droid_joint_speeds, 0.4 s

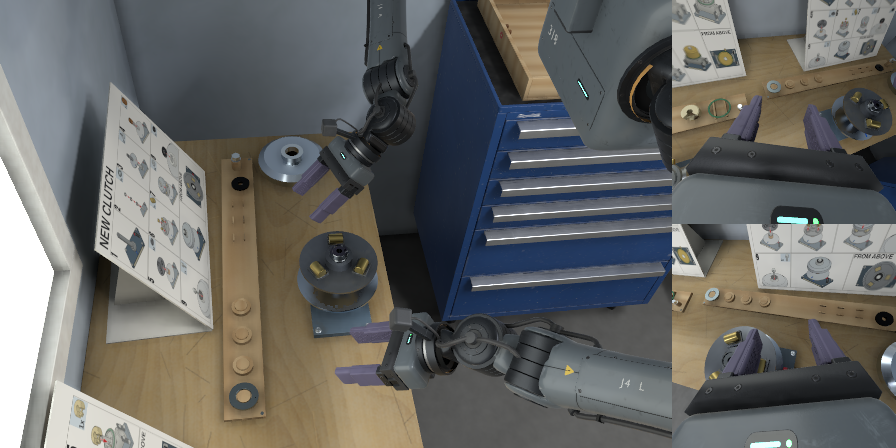R joints 64 41 -114 118 6 -59 -92, 461 -65 168, 71 26 -66, 35 -94 1, 66. L joints 58 84 -111 128 16 -23 -114, 424 287 215, 75 -33 -57, -41 -91 0, 60. Torso joints 649. Base. Camera 526 782 1073, -9 -65 -75, -99 10 3

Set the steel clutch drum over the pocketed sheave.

[-0.01, 0.38, -0.35, -0.04, 0.72, 0.19, -0.29, 0.29, 0.00, 0.00, 0.00, 0.00, 0.00, 0.00, 0.00, 0.36, 0.000, 0.000, 0.000, 0.000]
